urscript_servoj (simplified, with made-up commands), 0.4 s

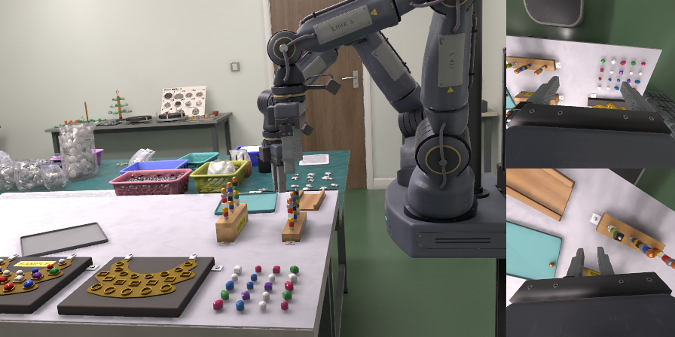R joints -40 46 -12 91 -10 55 7, 450 22 947, 0 0 -100, -51 86 0, 23. L joints -6 0 -14 104 -21 73 -2, 363 330 1079, 0 0 -100, 0 100 0, 110. Torso joints 525. Base. Camera 208 1390 1297, 22 -95 -21, -98 -20 -8
right: servoj([-0.7031, 0.8037, -0.2152, 1.5811, -0.1786, 0.9600, 0.1212])
right: rq_move(202)
left: servoj([-0.0986, 0.0079, -0.2389, 1.8229, -0.3611, 1.2789, -0.0408])
left: rq_move(0)
set_torso([0.525])
set_base([0.000, 0.000, 0.0000])

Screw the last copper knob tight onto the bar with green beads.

right: servoj([-0.5790, 0.8432, -0.1445, 1.5100, -0.2481, 0.9748, -0.1958])
set_base([0.000, 0.000, -0.0001])
